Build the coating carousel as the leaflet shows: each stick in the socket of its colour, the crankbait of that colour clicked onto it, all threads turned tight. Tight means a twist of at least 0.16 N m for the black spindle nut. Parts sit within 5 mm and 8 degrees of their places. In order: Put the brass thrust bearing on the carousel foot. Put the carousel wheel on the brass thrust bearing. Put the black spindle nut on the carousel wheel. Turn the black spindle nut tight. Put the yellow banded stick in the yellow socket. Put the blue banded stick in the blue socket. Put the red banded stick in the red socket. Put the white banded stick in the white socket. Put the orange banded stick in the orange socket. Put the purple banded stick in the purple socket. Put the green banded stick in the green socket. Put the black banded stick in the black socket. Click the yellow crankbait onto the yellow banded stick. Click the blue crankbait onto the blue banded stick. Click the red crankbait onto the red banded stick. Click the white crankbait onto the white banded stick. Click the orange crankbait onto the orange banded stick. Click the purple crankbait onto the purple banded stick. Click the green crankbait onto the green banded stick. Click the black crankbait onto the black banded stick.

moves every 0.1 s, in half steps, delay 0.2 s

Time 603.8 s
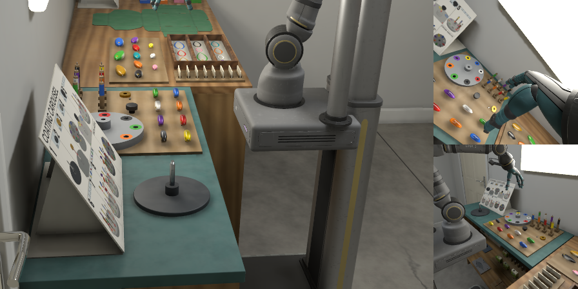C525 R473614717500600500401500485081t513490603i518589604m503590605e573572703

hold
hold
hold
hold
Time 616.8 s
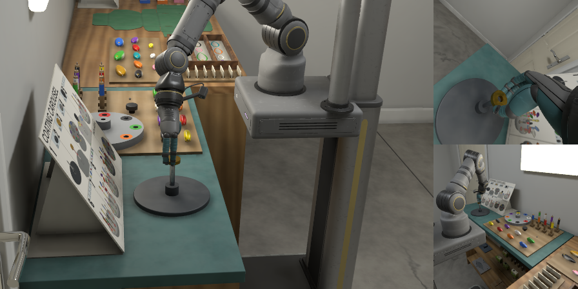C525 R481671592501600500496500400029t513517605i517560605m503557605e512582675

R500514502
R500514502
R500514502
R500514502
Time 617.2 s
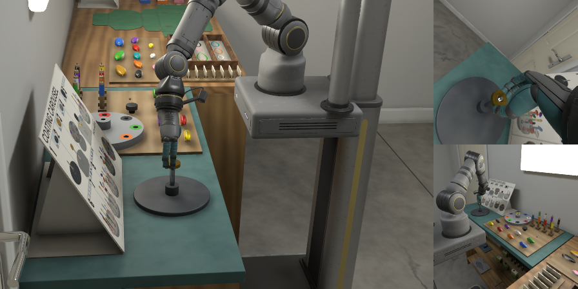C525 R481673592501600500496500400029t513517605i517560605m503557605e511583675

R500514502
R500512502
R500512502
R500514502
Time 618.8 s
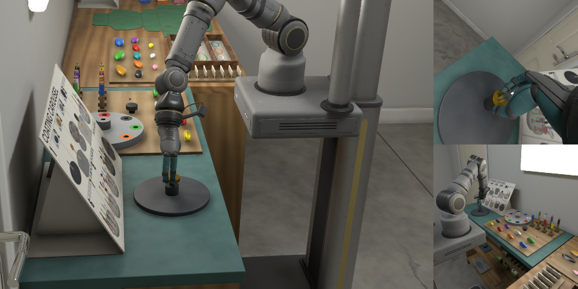C525 R481683592501600500496500400029t513517605i517560605m503557605e507588673

R500510502
hold
R500502502
hold
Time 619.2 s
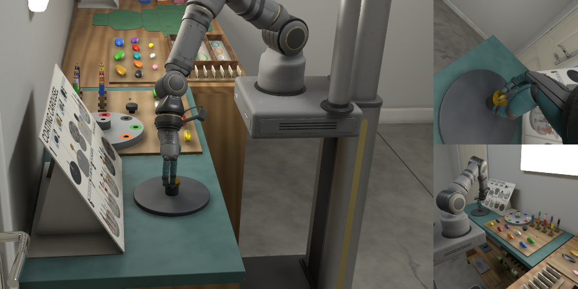C525 R481685592501600500496500400029t513517605i517560605m503557605e506590673

hold
Rt500504500i500498500m500499500
Rt499500500i500499500m500499500
Rt500499500i500501500m500501500
Rt500498500i500502500m500502500
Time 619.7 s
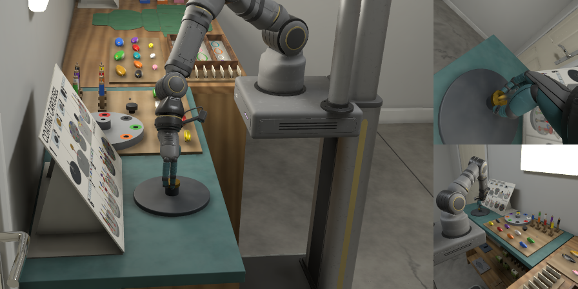C525 R481686592501600500496500400029t513517605i517561606m503557605e506590673

Rt500498500i500503500m500503500
R500496502t500501500i500499500m500500499
R500478502t500496500i500504500m500506500
R499456504t500491500i500509500m500512500
R494422509500502500500i500510500m500513501
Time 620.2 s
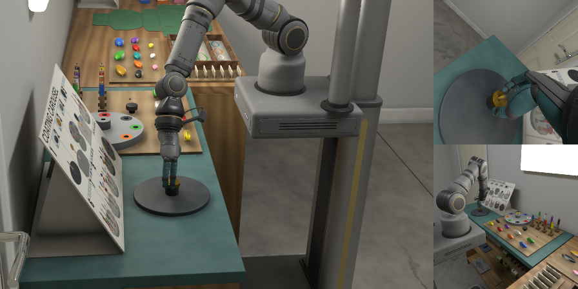C525 R481685592501600500496500400033t513515605i517562606m503559605e506589673

R488396518500506500500e547438522
R482388531500510500500
R475398542500514500500
R461430563500522500500
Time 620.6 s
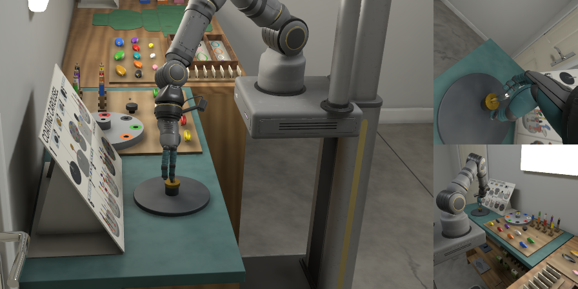C525 R480674593501600500495500400053t512507605i517572606m503572606e512582676

R444462585500530500500
R429486608500540500500
R420500623500546500500
R416506632500548500500
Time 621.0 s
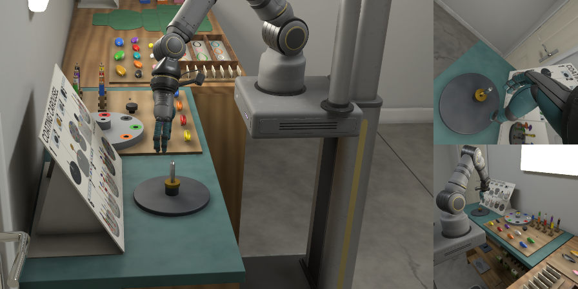C525 R476664600501600500485500401054t512506605i517572606m503572606e515576681

R413508636502548500500
R411510637502550500500
R411510637502550500500
R411512637500550500500
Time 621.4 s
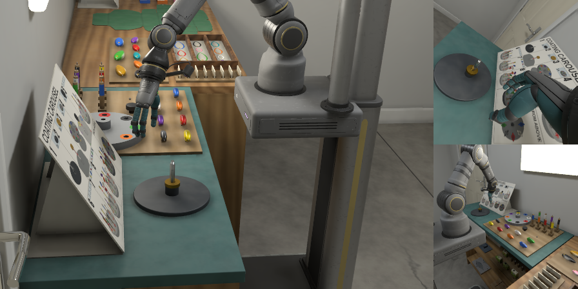C525 R462664621500600500459500409054t512506605i517572606m503572606e516572691

R413510636500550500500
R413514638500550500500
R413518636502548500500
R414520634502548500500
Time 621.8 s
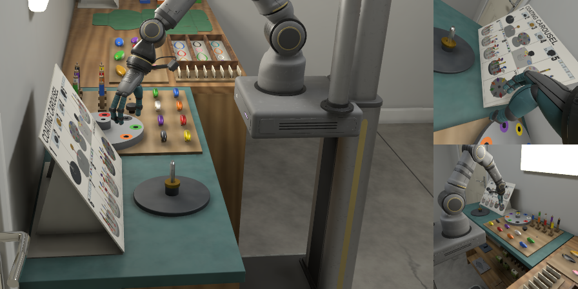C525 R448666642500600500437500423054t512506605i517572606m503572606e515572697

R417524628502546500500
R429528610500540502500
R443536589500532502500
R464544558500522502500
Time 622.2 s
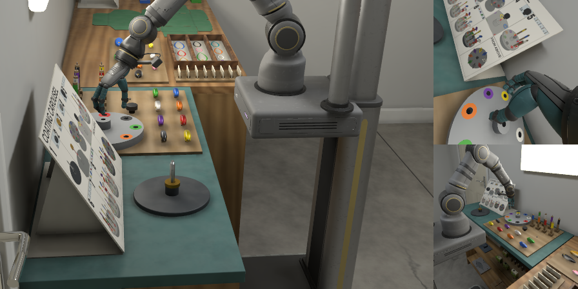C525 R435669662501600500419501441054t512506605i517572606m503572606e512574700

R479548533
R491536514
R497522505
hold
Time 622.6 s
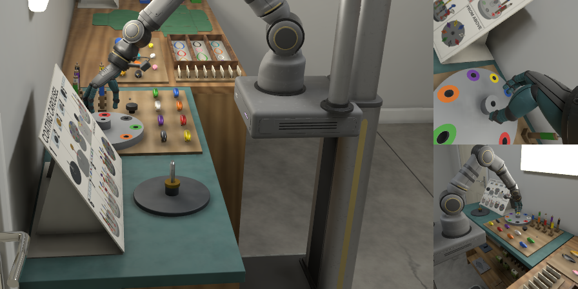C525 R429676671500600500413500451054t512506605i517572606m503572606e507578703

hold
hold
hold
hold
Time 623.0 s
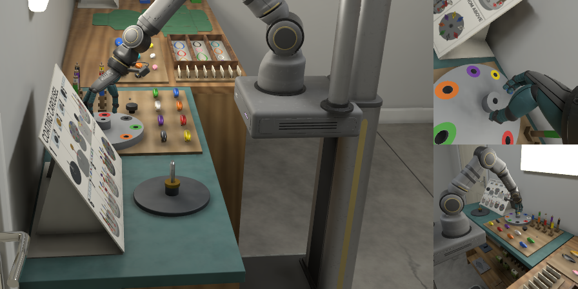C525 R429678671500600500413500451054t512506605i517572606m503572606e506579704

hold
hold
R500500500
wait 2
R500508498
R500516498500500498500
R500526500
R500534500
R500536500
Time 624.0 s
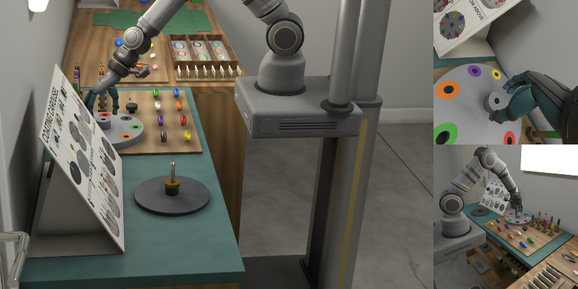C525 R429680671500600500413500451054t512506605i517572606m503572606e505580704

R500536500
hold
R500514500
hold
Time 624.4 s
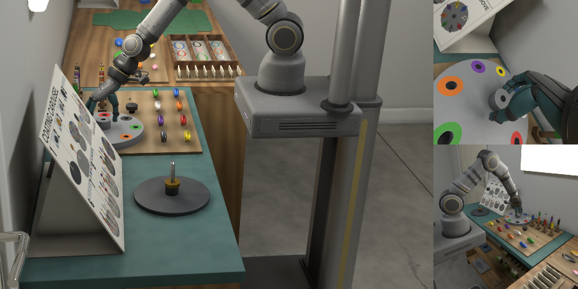C525 R429685671501600500413501451054t512506605i517572606m503572606e503582705

R500502502t500501500i500499500m501497500
Rt500503500i500497500m501495500
Rm500494500
Rt500503500i500496500m500494500
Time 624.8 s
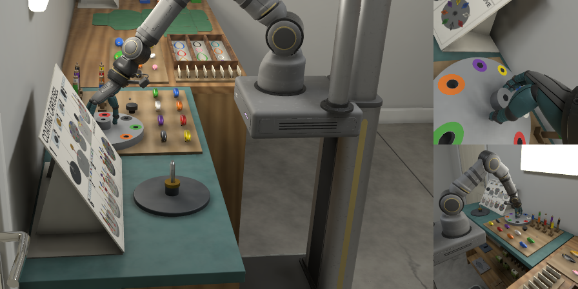C525 R429686671501600500413501451052t512506605i517571606m504570606e502583706

Rt500503500i500496500m500494500
Rt500503500i500496500m500494500
Rt500504500i500495500m500494500
Ri500495500m500494500
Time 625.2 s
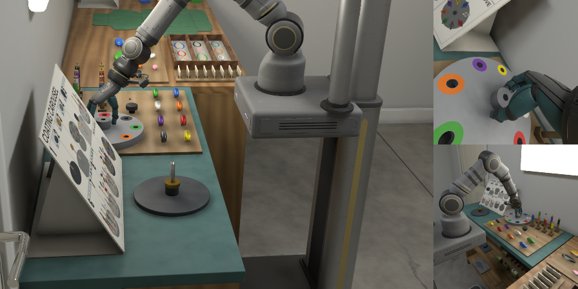C525 R429686671501600500413501451044t513509605i517567606m504564606e502583706

Rt500504499i500494499m500499499
Rt500505500i500494500
Rt500505500i500494500
Rt500503500i500498500m500497500
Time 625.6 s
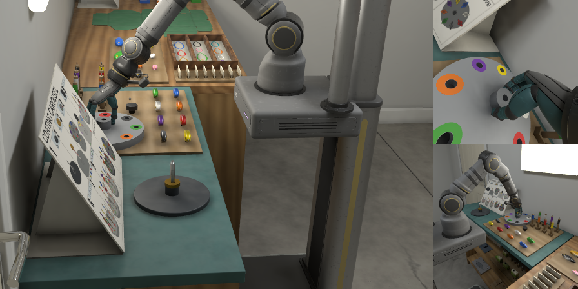C525 R429686671501600500413501451035t513514605i517561606m503561605e502583706

Rt501512498i500492498m500494499
Rt502521495i500487496m500491498
Rt502523494i500485496m500491497
Rt502524493i500483495m500490497
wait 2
R500482500
R502462500
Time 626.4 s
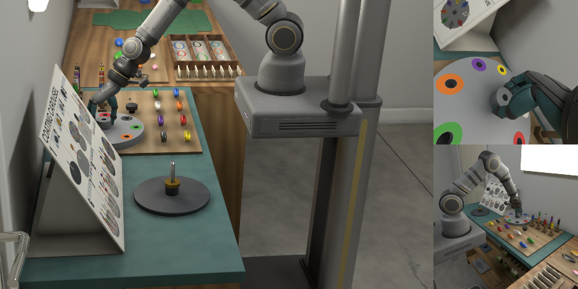C525 R429686671501600500413501451030t513516604i518560605m503558605e502583706

R507432497
R518406493
R538386485e582430455
R558380475
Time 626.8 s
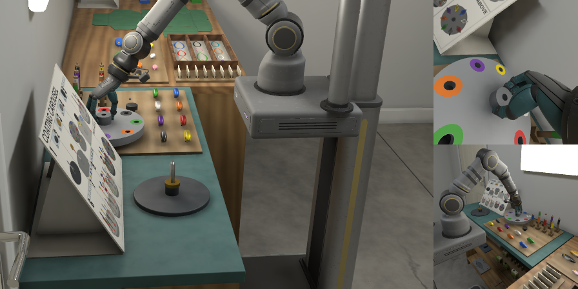C525 R430679671501600500413501451030t513516604i519560605m503557605e506579704

R576396466500502500500
R588418459
R603446445
R613466433
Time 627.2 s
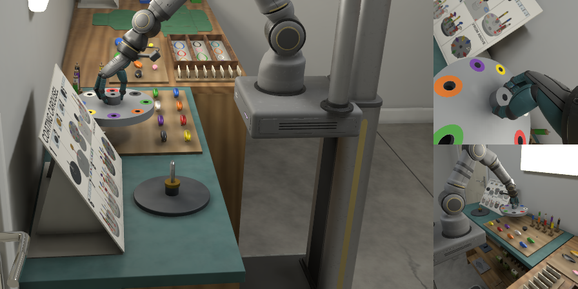C525 R440663666500600500413500451030t513516604i519560605m503557605e521568698

R619480418
R617486407500502500500
R608488397
R600488390498502500500
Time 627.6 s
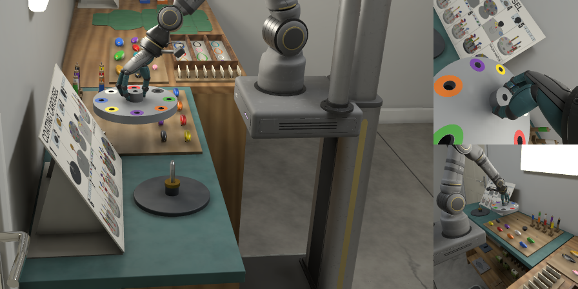C525 R457659655500600501412500452030t513516604i519560605m503557605e535563694

R592488380
R583486372e530504463
R570486363498502500500
R559486359
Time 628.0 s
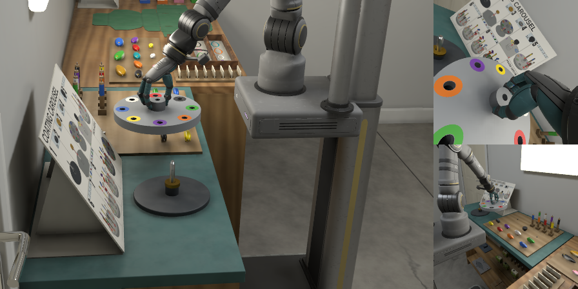C525 R471658637500600501412501453030t513516604i519560605m503557605e543563689

R546488354
R536490352
R526490352500502500500
R516492358
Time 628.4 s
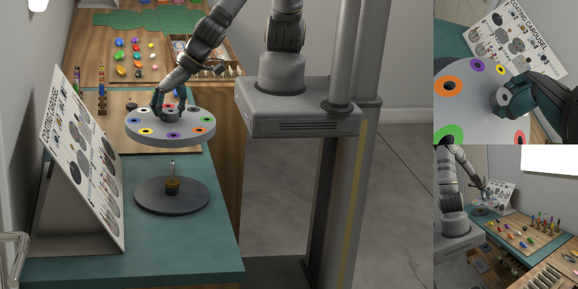C525 R479657618500600500412500453030t513516604i519560605m503557605e544564682

R510502382
R504516409
R501530443
R500538469
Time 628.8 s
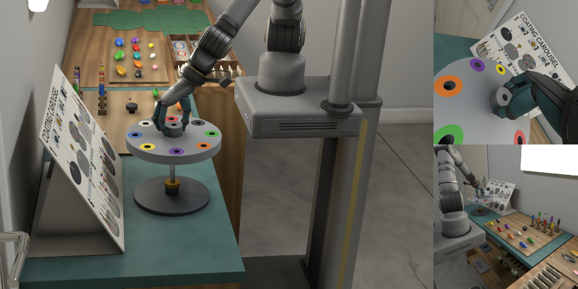C525 R481657596500600501411501454030t513516604i519560605m503557605e543572666

R498530487
hold
hold
R500498502498500500500
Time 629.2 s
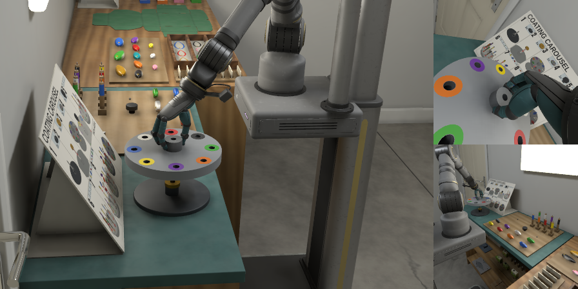C525 R481662592500600501411501454030t513516604i519560605m503557605e543575662

hold
Ri498482495m502492498
hold
R497498504500504500500
R497502505500510500500
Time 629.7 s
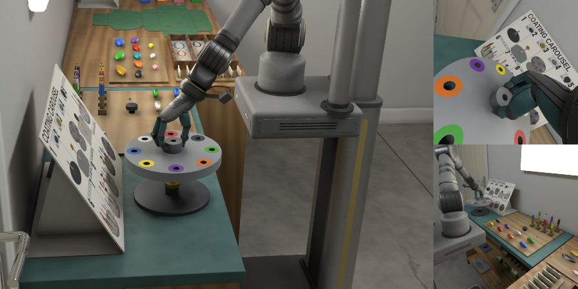C525 R481663591500600500411500454030t513516604i519560605m503558605e543576661

R497506505
R499508506
R499510504
R499510504
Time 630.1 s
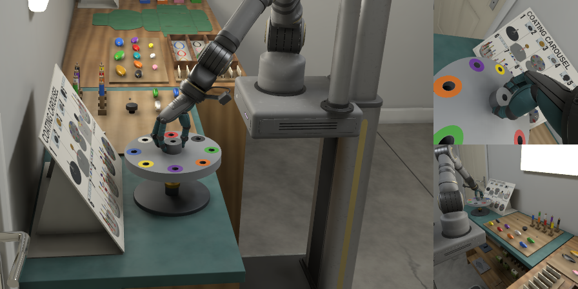C525 R481663592500600500410500457030t513516604i518559606m504558606e543576661

R500510502
R500510502
R500510502
R500510502
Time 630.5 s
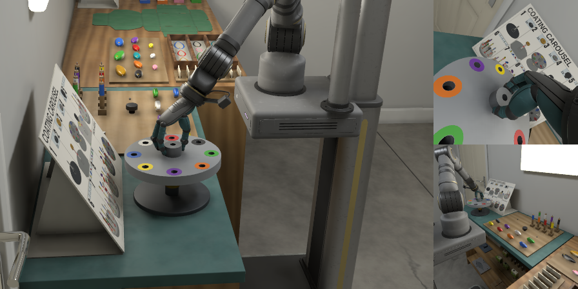C525 R481666592500600500409500458030t513516604i518559606m504558606e544577659

R500508502
Rt503524494i498483495m500492497
hold
hold
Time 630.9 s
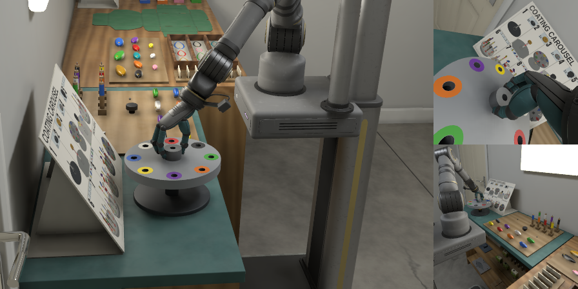C525 R481668592500600500409500458030t513516604i518559606m504558606e544578658

hold
R500508502
R500520502
R500532502
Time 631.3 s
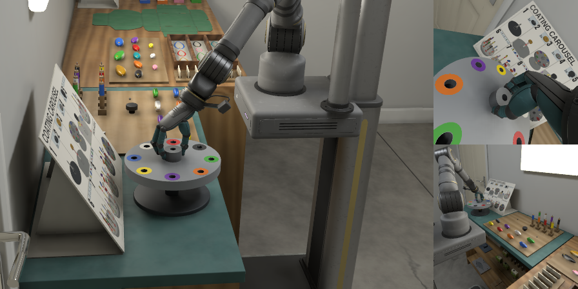C525 R481668592500600500409500458030t514516605i517559606m503557605e544578658

R500536502
R500534502
R499528504
R497522504
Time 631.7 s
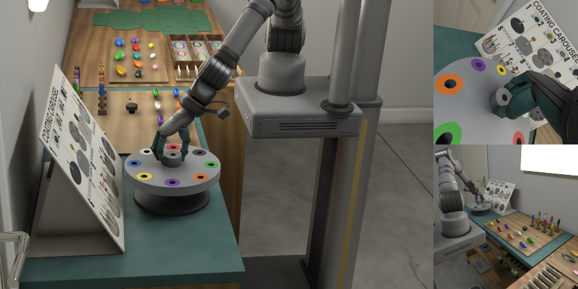C525 R481673592500600500409500458030t514516605i517560606m503557605e544581656

R498516502
hold
R500502502
hold
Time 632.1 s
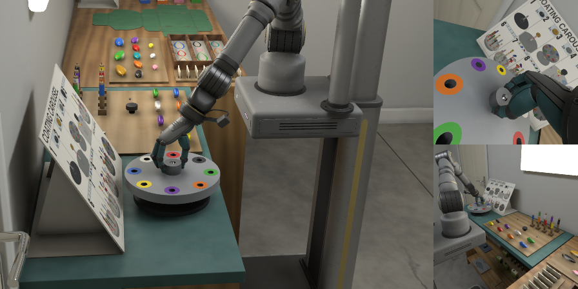C525 R481677592500600500409500458030t514516605i517560606m503557605e544583654

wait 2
R500500502t500518496i500487497m501494498
R500500502500502500500t500506499i500496499m500498499
Rt500499500i500501500m500501500
Rt500499500i499501500
R500498502500500500500t500498500i499502500m500502500
